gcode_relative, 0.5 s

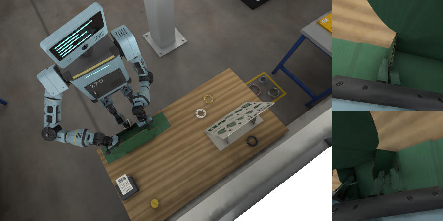R 451 -136 46, 39 47 -79, -2 -86 -51, 14. L 459 87 29, 62 -1 -78, -2 -100 0, 2. Base. Camera 911 66 1435, -35 14 -93, 53 84 -7

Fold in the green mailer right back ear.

T1 G91 G1 X32.6 Y26.8 Z0.5 A-2.6 B-1.0 C-0.6 S14.4
T2 G91 G1 X0.0 Y0.0 Z0.0 A0.0 B0.0 C0.0 S0.0
